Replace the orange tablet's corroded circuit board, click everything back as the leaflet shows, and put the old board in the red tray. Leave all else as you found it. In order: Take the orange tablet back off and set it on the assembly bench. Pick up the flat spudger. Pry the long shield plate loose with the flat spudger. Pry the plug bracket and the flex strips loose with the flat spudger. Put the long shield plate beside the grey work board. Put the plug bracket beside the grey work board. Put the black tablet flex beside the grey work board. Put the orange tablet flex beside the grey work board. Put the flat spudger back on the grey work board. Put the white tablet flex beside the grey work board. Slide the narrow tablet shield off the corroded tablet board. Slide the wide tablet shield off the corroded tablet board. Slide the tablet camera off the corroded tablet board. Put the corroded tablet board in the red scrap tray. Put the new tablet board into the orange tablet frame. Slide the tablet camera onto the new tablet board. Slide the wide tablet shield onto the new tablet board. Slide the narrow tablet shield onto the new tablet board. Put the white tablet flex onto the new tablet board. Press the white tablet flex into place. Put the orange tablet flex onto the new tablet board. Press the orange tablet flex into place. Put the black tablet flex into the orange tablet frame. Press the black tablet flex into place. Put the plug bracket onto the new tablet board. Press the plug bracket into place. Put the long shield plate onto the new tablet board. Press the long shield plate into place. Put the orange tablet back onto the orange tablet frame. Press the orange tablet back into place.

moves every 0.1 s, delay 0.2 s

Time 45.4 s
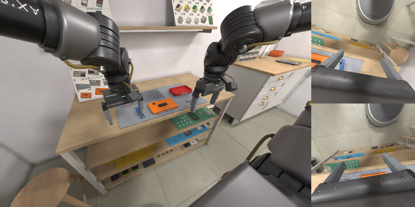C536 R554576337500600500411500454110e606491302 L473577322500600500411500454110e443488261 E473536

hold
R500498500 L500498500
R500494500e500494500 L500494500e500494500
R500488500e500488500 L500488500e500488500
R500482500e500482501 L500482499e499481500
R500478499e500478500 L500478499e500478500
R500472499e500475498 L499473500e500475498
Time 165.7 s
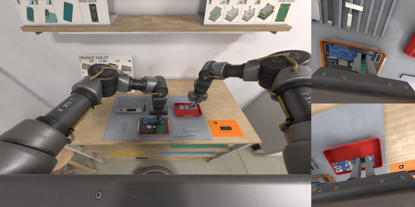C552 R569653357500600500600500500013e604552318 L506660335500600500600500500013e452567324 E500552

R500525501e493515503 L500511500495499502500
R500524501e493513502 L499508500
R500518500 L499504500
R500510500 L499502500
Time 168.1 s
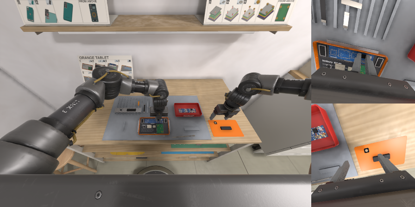C552 R606652328500600500600500500086e641550290 L506666336499600500600501501013e454569323 E500552

R519500484
R509500493
hold
R500500500
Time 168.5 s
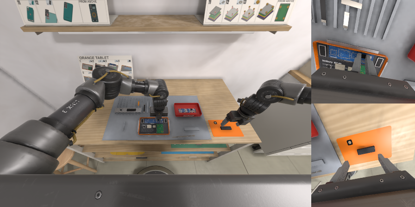C552 R618652318500600500600500500086e650551276 L506666336499600500600501501013e454570324 E500552

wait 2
L500500500
L500500500500500500510
L500499500500500500506
hold
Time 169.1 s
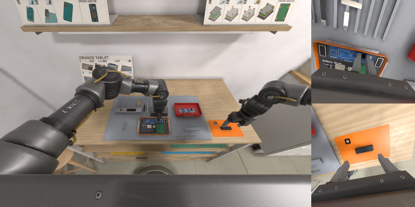C552 R619652317500600500600500500086e650551275 L506666336499600500600501501013e454569323 E500552

hold
hold
L499497499500501500500
L498494499500503500500
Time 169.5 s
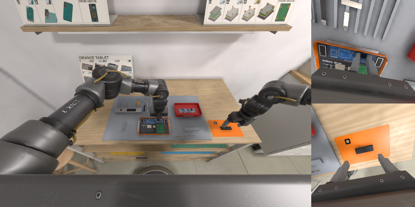C552 R619652317500600500600500500086e650551275 L507665336499600500600501501019e454569323 E500552

L494491497500509500500
L489490494500517500500
L483491492500527500500
L478493489500534500500
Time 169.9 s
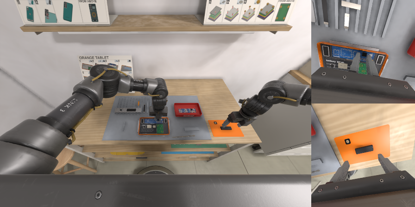C552 R619652317500600500600500500086e650551275 L505663335499600500600501493019e453568324 E500552

L475494488500538500500
L475495488499539500500
L475495488499540500500
L475495487499540500500
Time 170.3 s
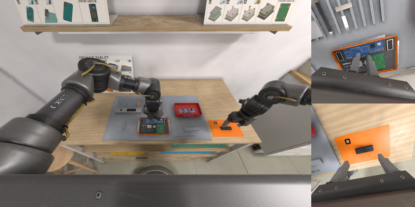C552 R619652317500600500600500500086e650551275 L498660331500600501589501455019e445562326 E500552

L475495488500539500500
L475495488500539500500e483484501
L477495488500538500500
L479495489500535500500
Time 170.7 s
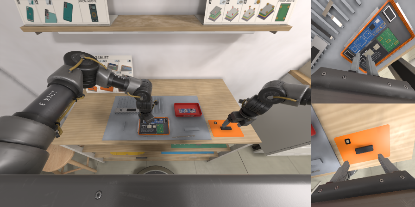C552 R619652317500600500600500500086e650551275 L487658326500600501547501412019e436557326 E500552

L483497492499527500500
L489498495499517501500
L495499497500508501500
L498499499500503500500
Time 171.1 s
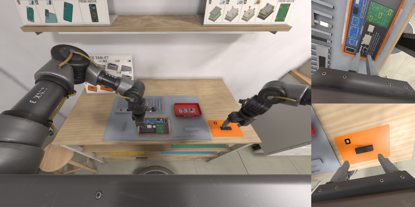C552 R619652317500600500600500500086e650551275 L479657322500600500505500400019e430552326 E500552

hold
hold
hold
L502504500
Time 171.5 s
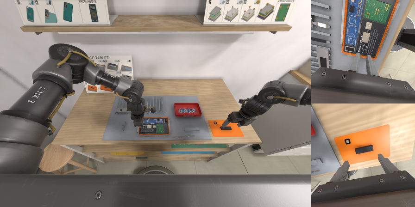C552 R619652317500600500600500500086e650551275 L478656322500600500501500400019e429551326 E500552

L506508499500501500500
L509513499
L510515500500501500500
L508515500
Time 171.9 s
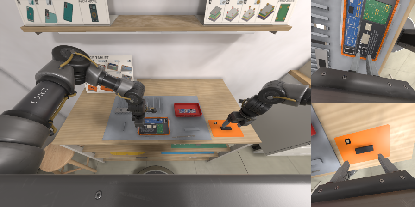C552 R619652317500600500600500500086e650551275 L480658322500600500500500400019e430553326 E500552

L505513500
L502509500
L501505500
hold
